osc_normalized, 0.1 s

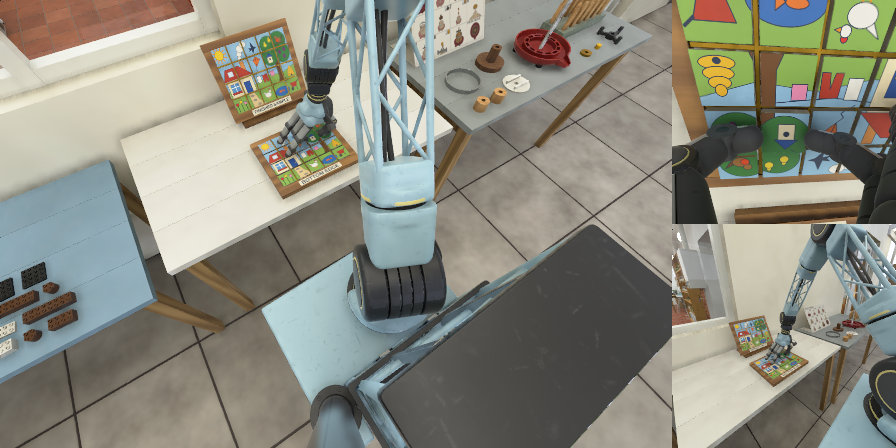R 664 -176 32, 10 10 -99, 2 99 10, 39, tips 0 -33 158, 30 112 167, 0 30 160, -30 112 166. Camera -7 168 804, 38 -25 -89, -55 -84 0

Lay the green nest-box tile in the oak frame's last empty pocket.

[0.000, 0.000, 0.000, 0.000, 0.000, 0.000, 0.68, 0.000, 0.000, 0.000, 0.000, 0.000, 0.000, 0.000, 0.007, 0.004, 0.000, 0.000, 0.000]
